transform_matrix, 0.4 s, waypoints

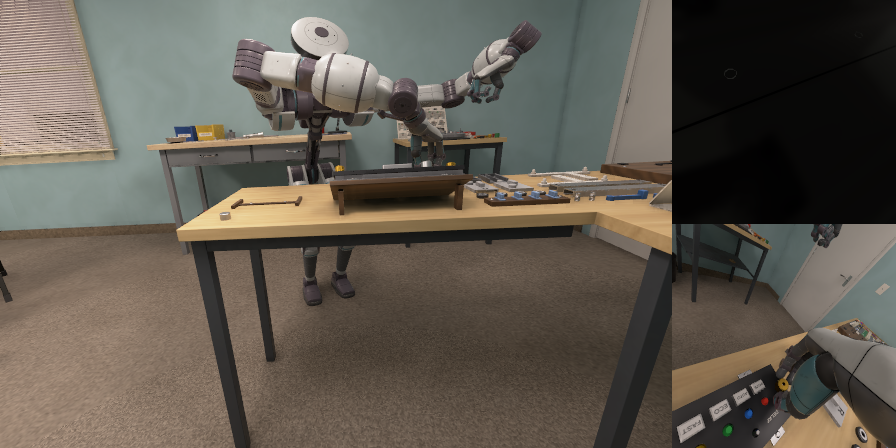R 718 179 814, -1 4 -100, -22 97 4, 23, tips 21 36 153, 34 80 155, 9 80 155. L 521 570 1019, -1 0 -100, 33 94 0, 4, tips 25 -41 134, 26 -75 135, 9 -54 93. Base. Camera 1579 -406 969, -91 28 -31, 31 95 -5
right matrix: -0.975 -0.222 -0.008 0.718 -0.222 0.974 0.042 0.179 -0.002 0.043 -0.999 0.814; gripper: 0.023; thumb: 0.021 0.036 0.153; index: 0.034 0.080 0.155; middle: 0.009 0.080 0.155
left matrix: -0.945 0.328 -0.008 0.521 0.328 0.945 0.004 0.570 0.008 0.001 -1.000 1.019; gripper: 0.004; thumb: 0.025 -0.041 0.134; index: 0.026 -0.075 0.135; middle: 0.009 -0.054 0.093
base: 0.000 0.000 0.000

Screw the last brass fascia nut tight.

right matrix: -0.593 -0.805 -0.029 0.720 -0.805 0.593 0.020 0.180 0.001 0.035 -0.999 0.820; index: 0.033 0.080 0.155
left matrix: -0.945 0.328 -0.008 0.521 0.328 0.945 0.003 0.570 0.009 0.001 -1.000 1.018; thumb: 0.025 -0.040 0.134; middle: 0.009 -0.055 0.092
